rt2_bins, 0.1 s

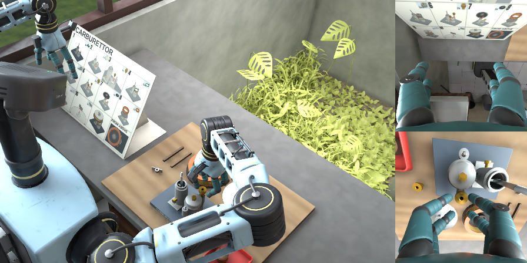R 470 -106 103, -2 5 -100, -8 99 5, 26, tips 19 -22 131, 19 20 131, -19 19 131, -19 -19 131. L 371 432 274, 0 0 -100, 0 -100 0, 112, tips 19 66 131, 19 -66 131, -19 -66 131, -19 66 131. Base. Camera -143 -593 1054, 55 48 -69, 69 -73 4

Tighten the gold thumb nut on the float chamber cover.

0 127 130 128 128 128 153 217 128 128 128 128 127 128 128 127 128 128 129 128 128 128 128 128 128 128 0 128 128 128 128 128 128 128 128 128 128 128 128 128 128 128
